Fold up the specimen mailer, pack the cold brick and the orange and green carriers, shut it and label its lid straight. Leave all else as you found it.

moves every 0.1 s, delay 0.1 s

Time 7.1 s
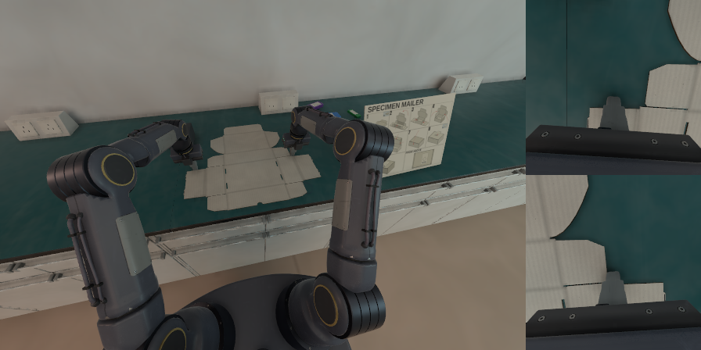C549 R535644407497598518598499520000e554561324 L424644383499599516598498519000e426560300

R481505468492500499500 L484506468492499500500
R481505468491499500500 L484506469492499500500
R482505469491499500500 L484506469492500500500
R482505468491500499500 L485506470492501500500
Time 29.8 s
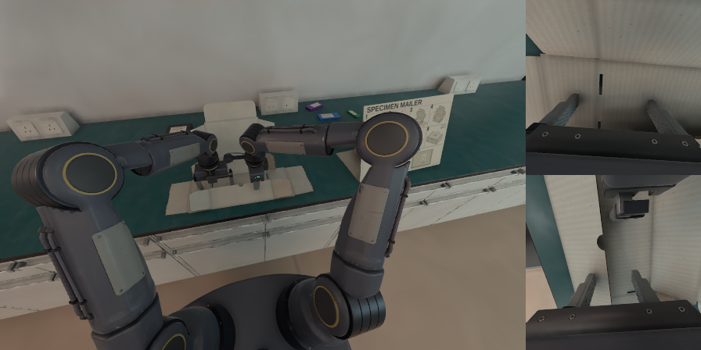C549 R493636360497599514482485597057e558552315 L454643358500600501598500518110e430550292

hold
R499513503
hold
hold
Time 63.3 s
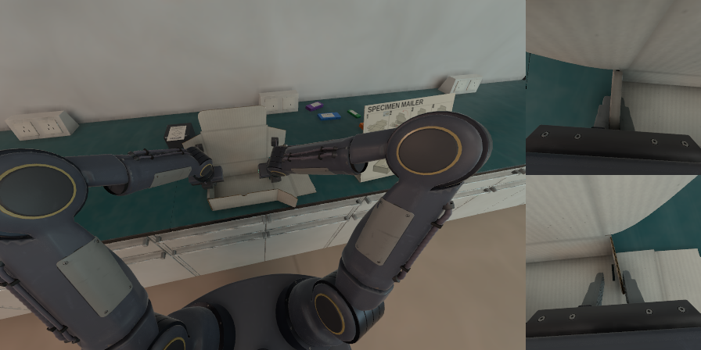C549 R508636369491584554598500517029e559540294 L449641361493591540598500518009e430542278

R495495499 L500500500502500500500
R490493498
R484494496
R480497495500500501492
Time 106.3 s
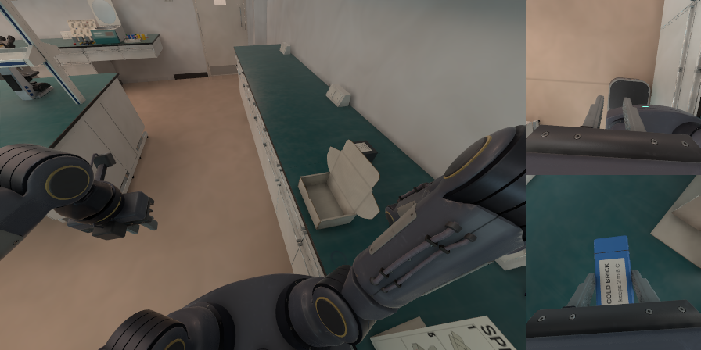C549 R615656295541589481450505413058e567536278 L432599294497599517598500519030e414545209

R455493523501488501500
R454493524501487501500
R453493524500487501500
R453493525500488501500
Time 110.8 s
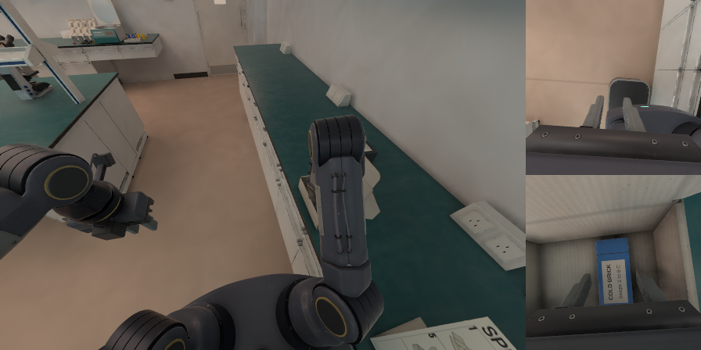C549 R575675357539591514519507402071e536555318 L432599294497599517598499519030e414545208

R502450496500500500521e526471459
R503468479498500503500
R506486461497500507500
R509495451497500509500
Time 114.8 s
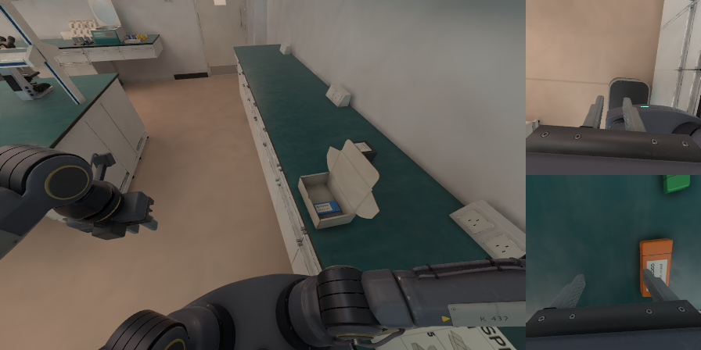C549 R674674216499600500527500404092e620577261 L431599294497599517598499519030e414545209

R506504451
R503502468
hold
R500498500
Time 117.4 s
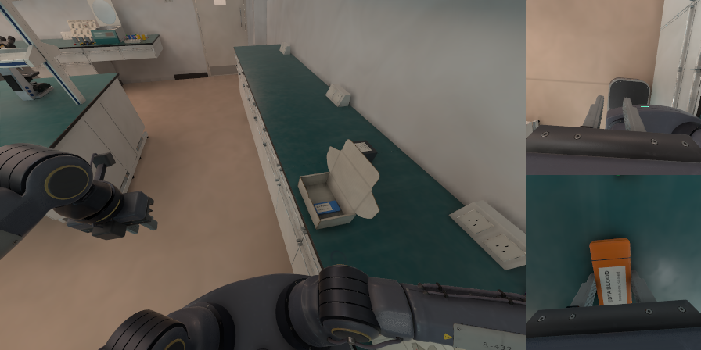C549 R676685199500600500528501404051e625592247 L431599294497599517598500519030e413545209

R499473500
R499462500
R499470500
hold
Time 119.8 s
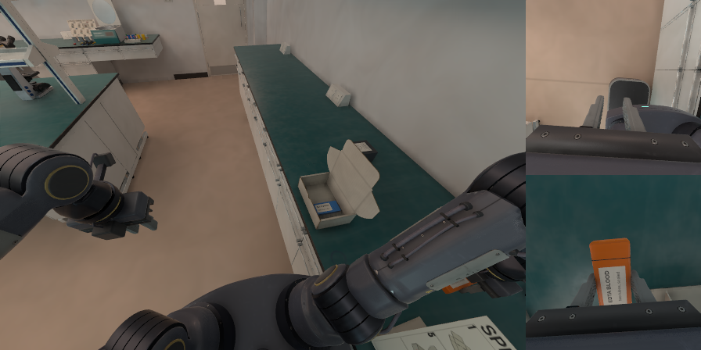C549 R648659281500600500525500403051e592549283 L431599294497599517598500519030e414545209

R457491530
R453491521
R451492514501501500500
R448492510
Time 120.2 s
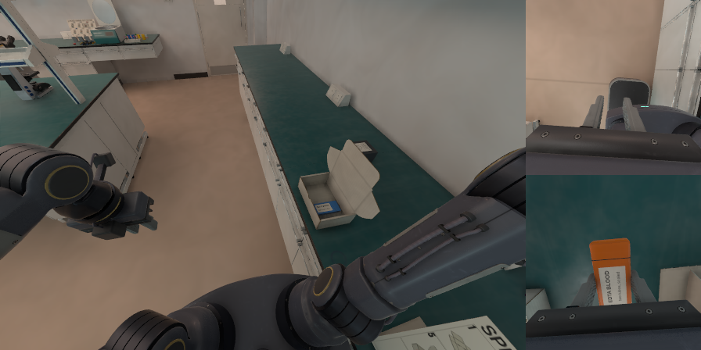C549 R629656293500600500525500403051e580541278 L432599294497599517598500519030e414545209

R448493508500501501500
R447493508
R447493508
R448493510500501500500
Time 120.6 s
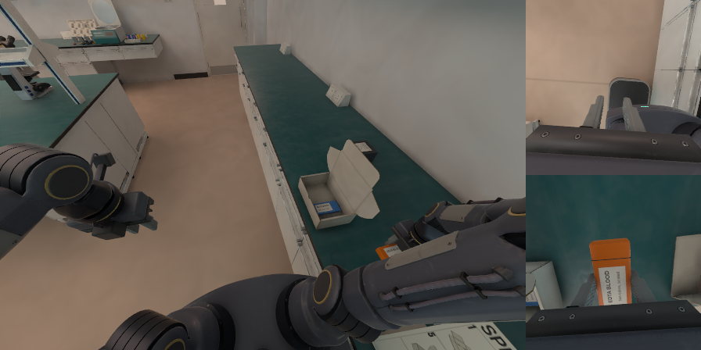C549 R607653297500600500524500403051e572536262 L432599294497599517598500519030e414545209

R449494513
R452496521500501501500
R457498530
R467501539500501501500
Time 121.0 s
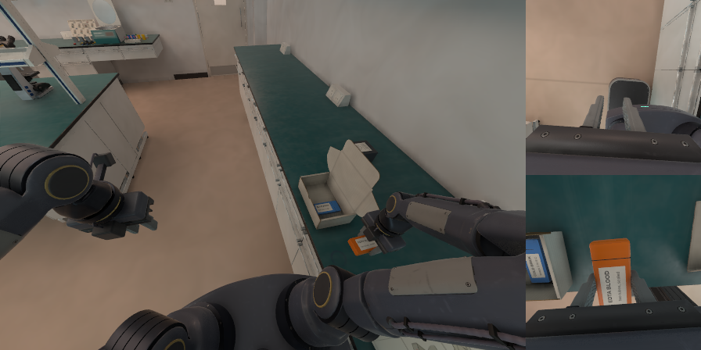C549 R585651305501600500523500403051e569535253 L432599294497599517598499519030e414545209

R475504545
R482506551
R488506552501501501500
R492507552
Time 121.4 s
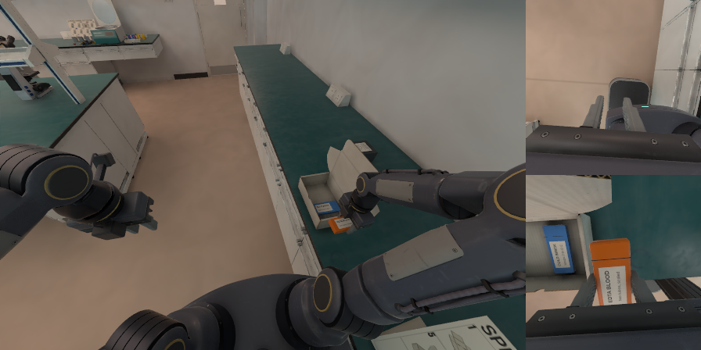C549 R575653325500600500522500402051e574537268 L432599294497599517598499519030e414545208

R493507553501501500500
R493507552
R493507552
R494507553501501500500
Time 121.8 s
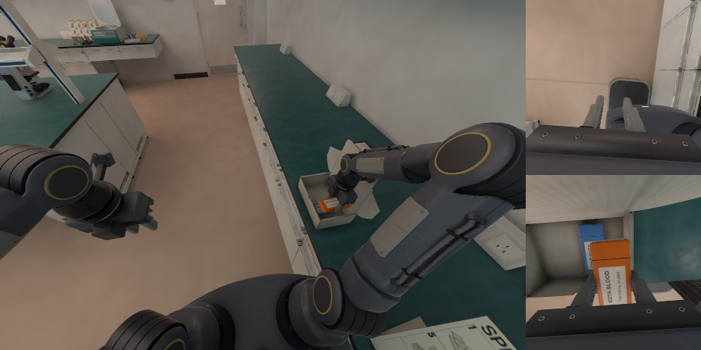C549 R572656348500600500521500402051e575542289 L432599294497599517598499519030e414545208

R493507552
R493507552
R494506548501501500500
R495503532
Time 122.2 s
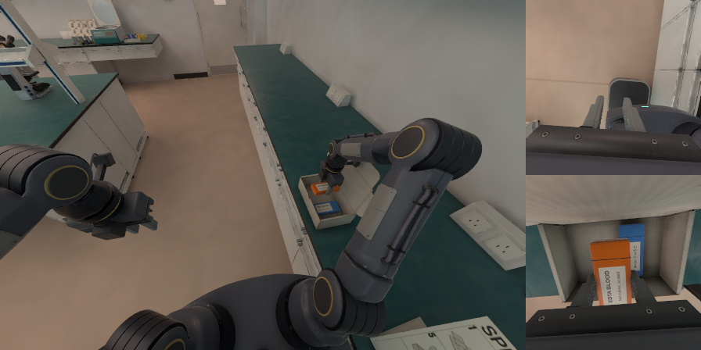C549 R569659371500600500520500402051e573551307 L432599294497599517598499519030e414545208

R498501511
hold
R501498498500500500500
hold
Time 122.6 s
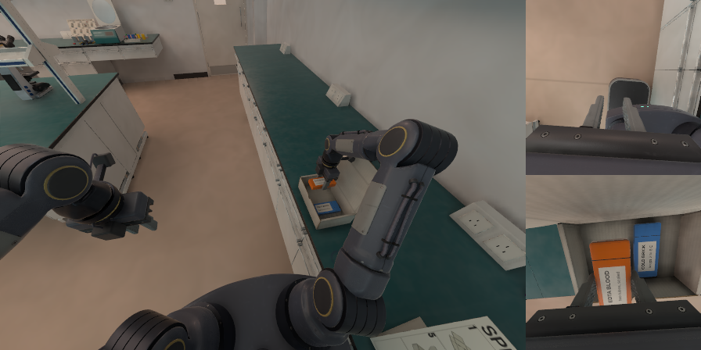C549 R568660376500600501519501402051e572555313 L432599294497599517598499519030e414545208

hold
R507505499
R513513500
R511527500
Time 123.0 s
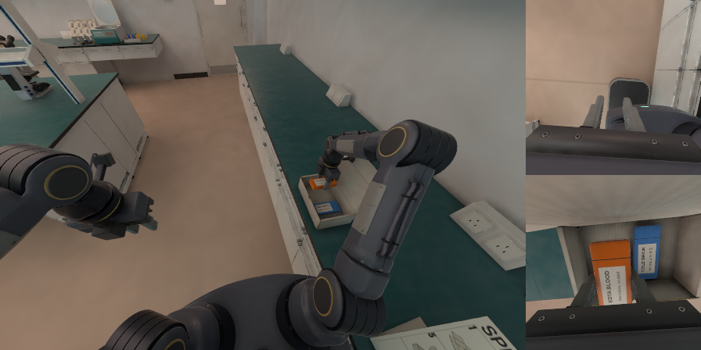C549 R570662376500600500519500402051e572555313 L432599294497599517598499519030e414545208

R504538500
R500543499
R500540499
R500527498
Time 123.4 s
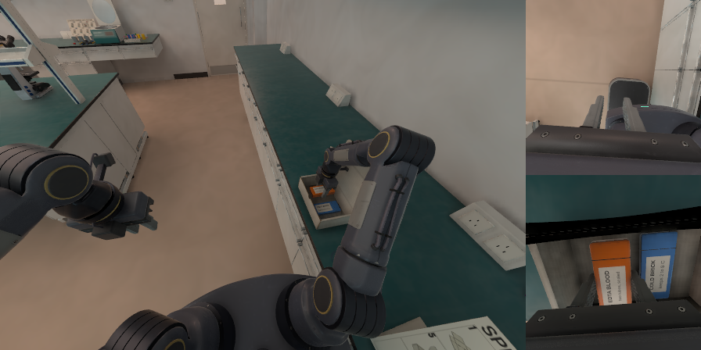C549 R572678376500600500519500402051e573563320 L432599294497599517598499519030e414545208

R500514499500500500514
R499506499
hold
hold
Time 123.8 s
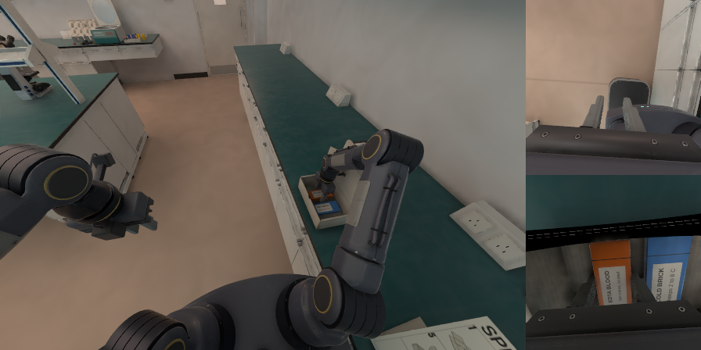C549 R572684377500600500519500402051e573568324 L432599294497599517598499519030e414545208

R500500499
hold
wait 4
R499498499
hold
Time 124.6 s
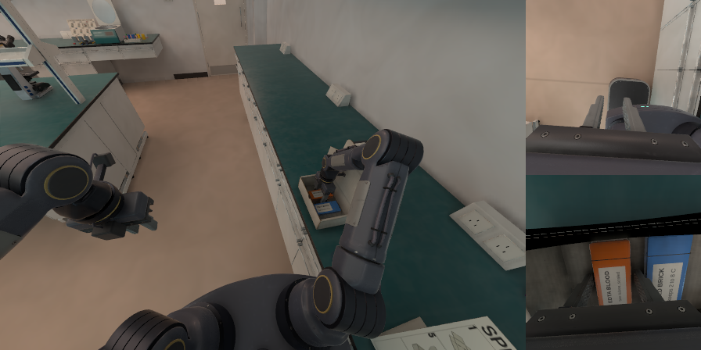C549 R572685376500600500519500402065e573568324 L432599294497599517598499519030e414545208

hold
hold
R500477499
R500455499e503476479
R498447498
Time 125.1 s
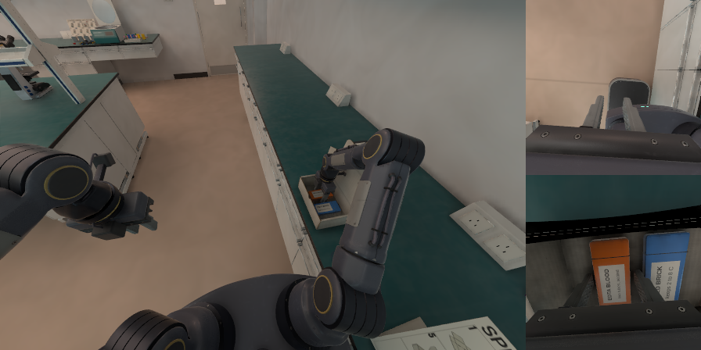C549 R572681376500600500519500402065e573565322 L432599294497599517598499519030e414545208

R495449495500500500500
R484452492
R478461489
R484475492
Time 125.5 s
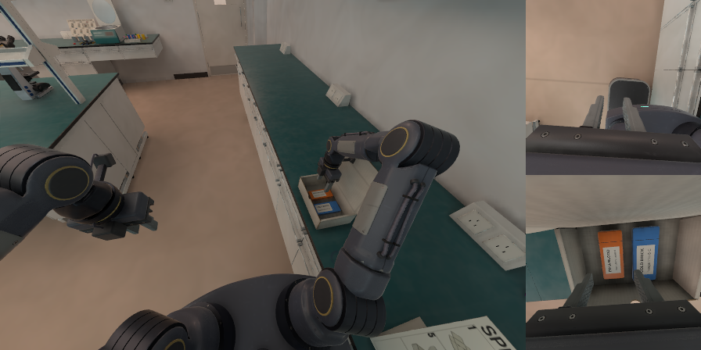C549 R569659375500600500520500402065e572554312 L432599294497599517598499519030e414545208

R495492496
hold
hold
R500500499 B499500500
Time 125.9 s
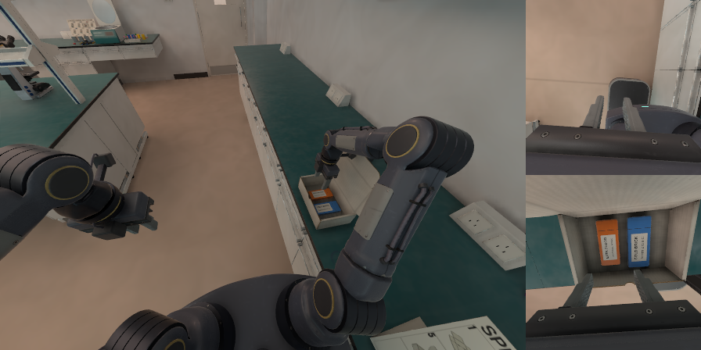C549 R565653373500600500520500402065e571551308 L432599294497599517598499519030e414545208

B492500500
B479500501
B465499501
B453499501
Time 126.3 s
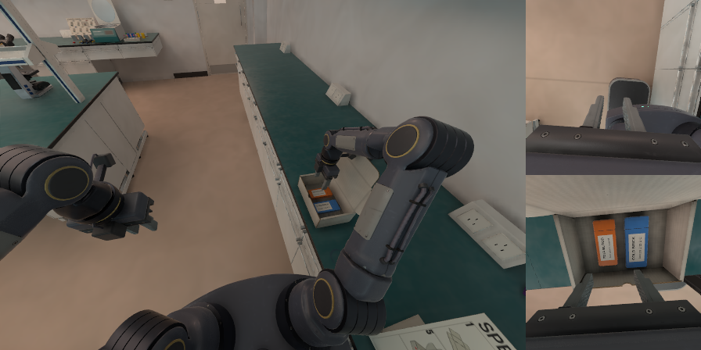C549 R565653372500600500520500402065e571550306 L432599293497599516598499519030e414545206

B445499501
B441499501
B441499501
B447499501
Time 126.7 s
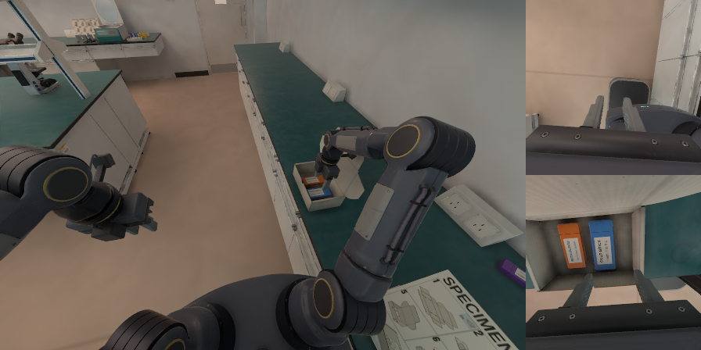C549 R565653372500600500520500402065e571550307 L432599294497599517598499519030e414545208

B456499500
B466499500
B481500501
hold
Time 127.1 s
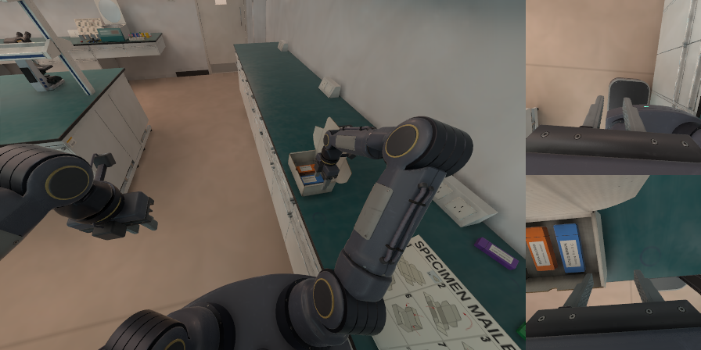C549 R564653373500600500520500402065e570551309 L431599294497598517598499519030e414545210

hold
hold
hold
hold
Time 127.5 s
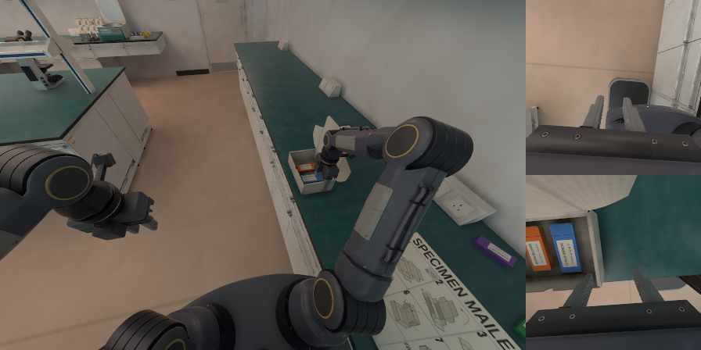C549 R565653373500600500520500402065e571551308 L432599294497599517598499519030e414545208

hold
hold
R508499477500500499508
R517498456501499497500
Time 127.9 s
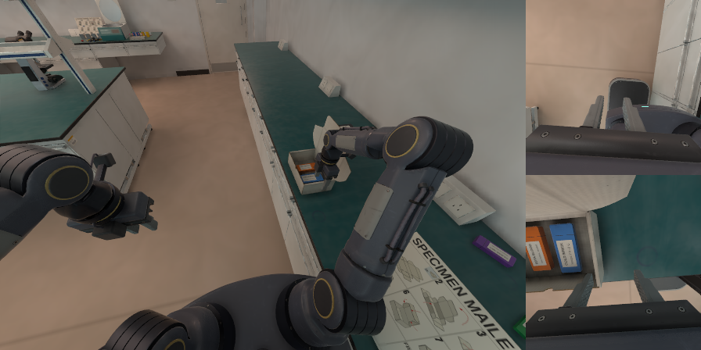C549 R565653373500600500520500402065e571551308 L432599294497599517598499519030e414545208

R527497450501499497500
R533498456501499497500
R540500466501499497500
R547500473500499497500
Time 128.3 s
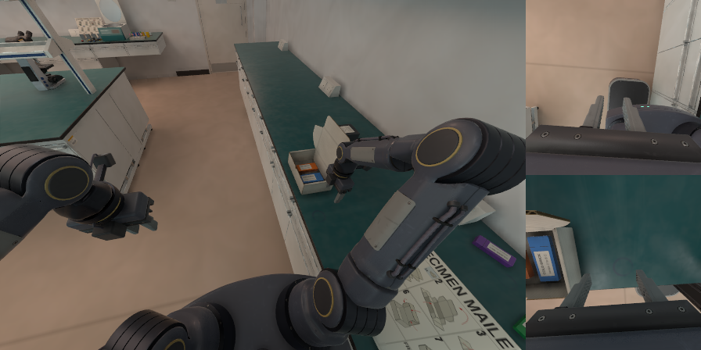C549 R575652355504600502521501402073e574543294 L432599294497599517598499519030e414545209

R551500478500499497500
R552501482501499496500
R552501485501499496500
R553501487500499497500
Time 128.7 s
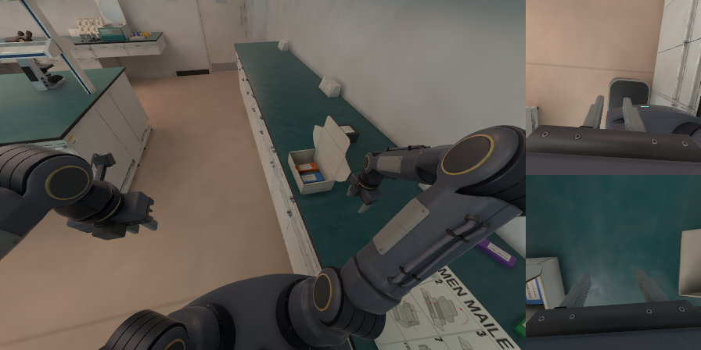C549 R597653345509600503523501403073e577542287 L432599294497599517598499519030e414545209

R554501487500499497500
R553501487501499496500
R552501486501499496500
R551501483501500497500
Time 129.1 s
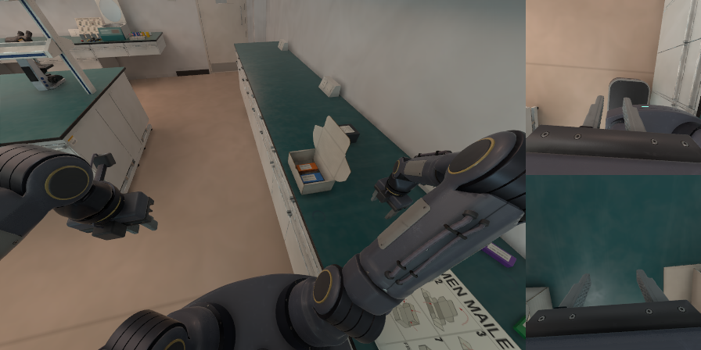C549 R620654339513599504524501403073e581544287 L432599294497599517598499519030e414545208

R551502480501500497500
R548502478501499496500
R547502475501499496500
R546502472501499497500
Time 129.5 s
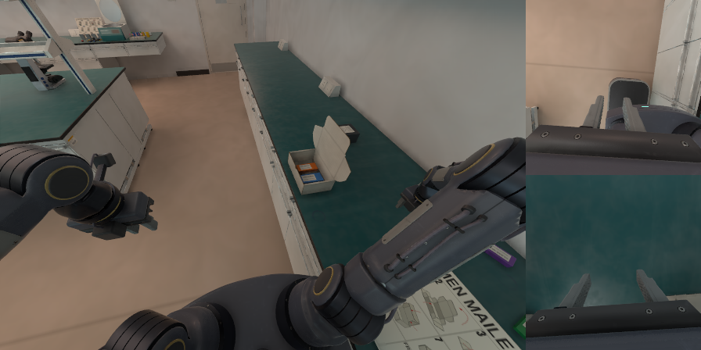C549 R643655331518598505525501403073e587547287 L431599294497599517598499519030e414545208

R545502468501499497500
R542502466501499496500
R539502463501499496500
R538502461501499496500e518509485
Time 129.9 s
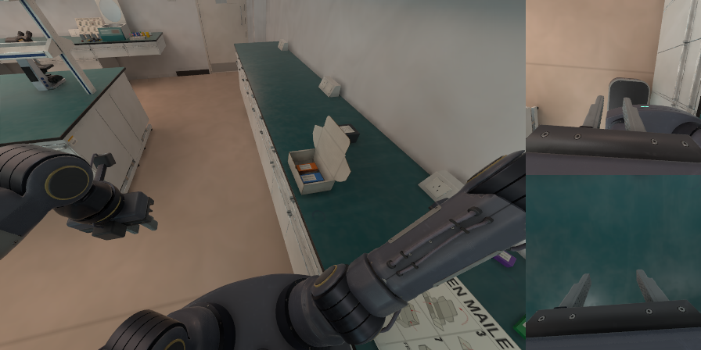C549 R662656317522597507527501404073e594551285 L431599294497599517598499519030e414545208

R536503459501499496500
R534504458501499497500
R533504458501499497500
R533505456501499496500
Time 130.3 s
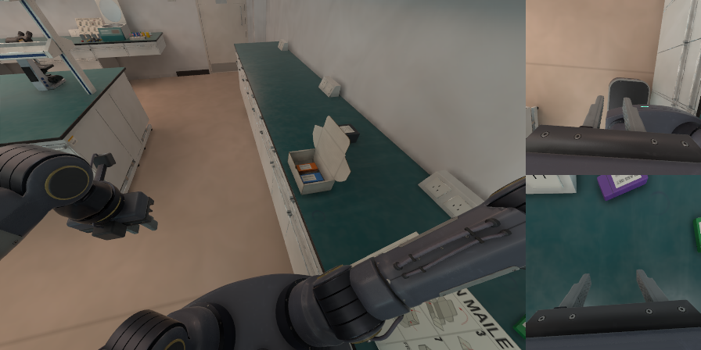C549 R679658300527596509529501404073e601556279 L431599294497599517598499519030e414545209

R531506457501499496500
R530508457501500497500
R529510457501500497500
R528513455501499496500
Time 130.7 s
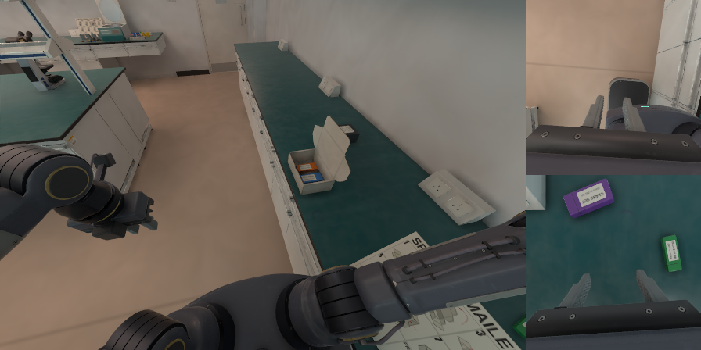C549 R693661281531594510530501404073e610562271 L431599294497599517598499519030e414545209

R525518455501499496500
R522523455501499496500
R520525457501499496500
R517524460501499497500
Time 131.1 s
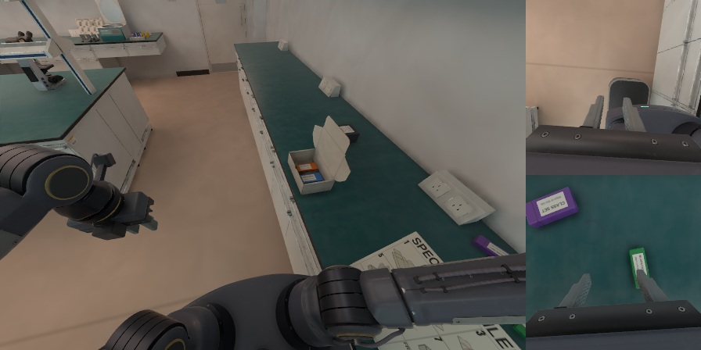C549 R705669262536593512531501405073e618573260 L431599294497599517598499519030e414545209

R509515475500500498500
R502504492
hold
hold
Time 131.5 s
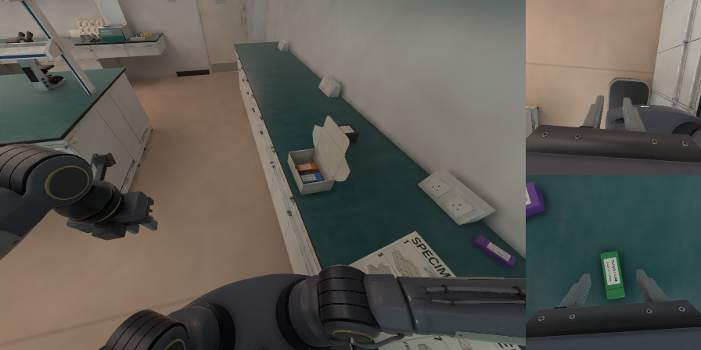C549 R709676251538591513532500405073e621581253 L431599294497599517598499519030e413545209

hold
hold
R499499501
hold
R498499501
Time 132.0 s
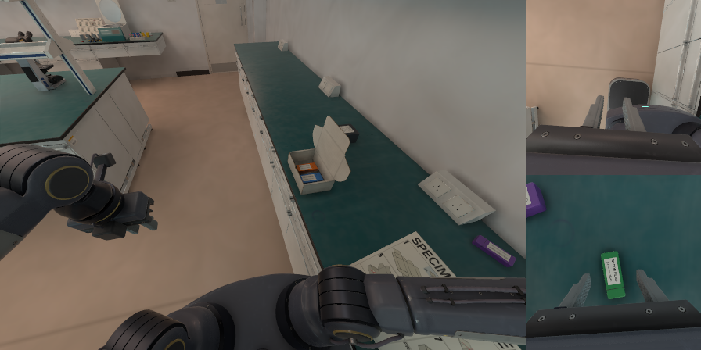C549 R709676251538591513532500405073e621581253 L431599294497599517598500519030e414545209

hold
hold
hold
R500510500500495500500
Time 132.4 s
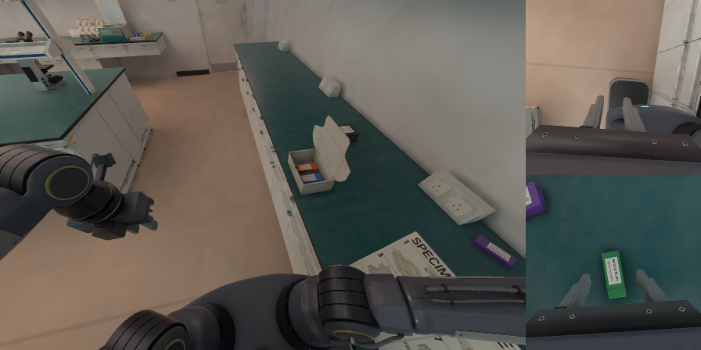C549 R709676251538591513532500405073e621581253 L431599294497599517598500519030e414545209

R500520500500490500500
R500519500
R500511500500498499500
R499505501
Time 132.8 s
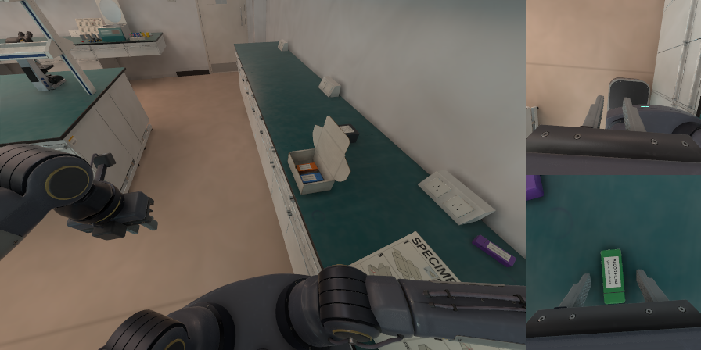C549 R710683251537592516540500408073e623586251 L431599294497599517598500519030e413545209

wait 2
R499499500500500500460
R499499500500500500460
R499499500500500500460
hold
